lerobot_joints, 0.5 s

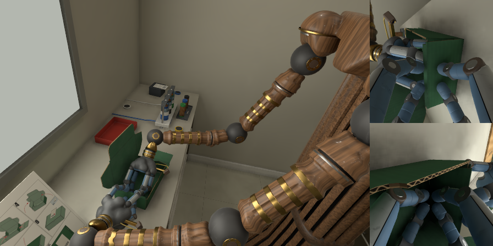R joints -2 20 -14 72 53 -71 -27, 713 105 32, 13 77 -63, 77 32 55, 16, tips 0 -19 178, 16 -2 177, -2 16 177, -19 0 178. L joints 23 35 -22 47 76 -100 -61, 715 145 75, -14 -90 -41, -65 39 -65, 40, tips 0 29 178, 31 0 179, 0 -31 178, -28 1 177. Torso joints 529. Base. Camera 501 673 846, 4 -83 -56, -98 -13 12
{"right_j1.pos": -2.4, "right_j2.pos": 20.3, "right_j3.pos": -14.3, "right_j4.pos": 72.0, "right_j5.pos": 52.5, "right_j6.pos": -71.3, "right_j7.pos": -27.0, "right_grip.pos": 8, "right_thumb_x.pos": 0.0, "right_thumb_y.pos": -18.9, "right_thumb_z.pos": 178.3, "right_index_x.pos": 16.2, "right_index_y.pos": -1.5, "right_index_z.pos": 177.1, "right_middle_x.pos": -1.7, "right_middle_y.pos": 16.5, "right_middle_z.pos": 177.2, "right_ring_x.pos": -19.0, "right_ring_y.pos": 0.2, "right_ring_z.pos": 178.1, "left_j1.pos": 22.9, "left_j2.pos": 35.4, "left_j3.pos": -21.9, "left_j4.pos": 46.6, "left_j5.pos": 75.6, "left_j6.pos": -99.9, "left_j7.pos": -60.9, "left_grip.pos": 20, "left_thumb_x.pos": 0.0, "left_thumb_y.pos": 28.9, "left_thumb_z.pos": 177.9, "left_index_x.pos": 31.4, "left_index_y.pos": 0.2, "left_index_z.pos": 179.1, "left_middle_x.pos": 0.3, "left_middle_y.pos": -30.6, "left_middle_z.pos": 178.5, "left_ring_x.pos": -28.1, "left_ring_y.pos": 0.5, "left_ring_z.pos": 177.5, "t1.pos": 529.2, "forward.pos": 0.0, "left.pos": 0.0, "turn_left.pos": 0.0}

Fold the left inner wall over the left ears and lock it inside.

{"right_j1.pos": -3.1, "right_j2.pos": 20.6, "right_j3.pos": -14.7, "right_j4.pos": 71.1, "right_j5.pos": 52.8, "right_j6.pos": -70.4, "right_j7.pos": -27.2, "right_grip.pos": 25, "right_thumb_x.pos": 0.0, "right_thumb_y.pos": -26.4, "right_thumb_z.pos": 181.2, "right_index_x.pos": 43.0, "right_index_y.pos": 9.8, "right_index_z.pos": 186.2, "right_middle_x.pos": 9.4, "right_middle_y.pos": 42.1, "right_middle_z.pos": 186.1, "right_ring_x.pos": -25.5, "right_ring_y.pos": -2.2, "right_ring_z.pos": 181.1, "left_j1.pos": 21.7, "left_j2.pos": 36.8, "left_j3.pos": -21.4, "left_j4.pos": 41.0, "left_j5.pos": 77.2, "left_j6.pos": -99.6, "left_j7.pos": -64.4, "left_grip.pos": 21, "left_thumb_x.pos": 0.0, "left_thumb_y.pos": 30.9, "left_thumb_z.pos": 179.5, "left_index_x.pos": 29.4, "left_index_y.pos": 0.9, "left_index_z.pos": 179.0, "left_middle_x.pos": -1.2, "left_middle_y.pos": -29.4, "left_middle_z.pos": 178.2, "left_ring_x.pos": -25.6, "left_ring_y.pos": -9.6, "left_ring_z.pos": 177.5, "t1.pos": 529.1, "forward.pos": 0.0, "left.pos": 0.0, "turn_left.pos": 0.0}
